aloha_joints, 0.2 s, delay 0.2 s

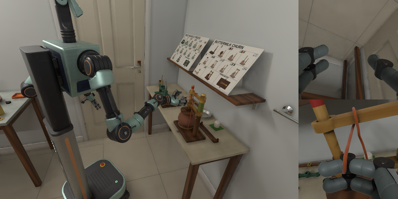R joints -7 24 112 -31 -39 156, 590 -422 270, 91 -38 -17, -41 -89 -19, 52, tips 0 -89 138, 12 -20 108, -12 -20 110. L joints -51 10 136 6 -63 -87, 242 249 61, 37 -4 -93, 9 100 -1, 54, tips 0 36 146, 12 -35 146, -12 -35 147. Torso joints 770. Base. Camera -237 -863 758, 63 61 -48, 71 -71 3
[-0.884, 0.180, 2.374, 0.104, -1.100, -1.525, 0.43, 0.000, 0.036, 0.146, 0.012, -0.035, 0.146, -0.012, -0.035, 0.147, -0.118, 0.420, 1.953, -0.543, -0.683, 2.717, 0.41, 0.000, -0.089, 0.138, 0.012, -0.020, 0.108, -0.012, -0.020, 0.110, 0.770, 0.000, 0.000, 0.000]

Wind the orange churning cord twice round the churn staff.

[-0.885, 0.180, 2.374, 0.104, -1.100, -1.525, 0.43, 0.000, 0.036, 0.146, 0.012, -0.035, 0.146, -0.012, -0.035, 0.147, -0.141, 0.435, 1.973, -0.531, -0.675, 2.720, 0.40, 0.000, -0.089, 0.138, 0.012, -0.021, 0.107, -0.012, -0.020, 0.111, 0.770, 0.000, 0.000, 0.000]
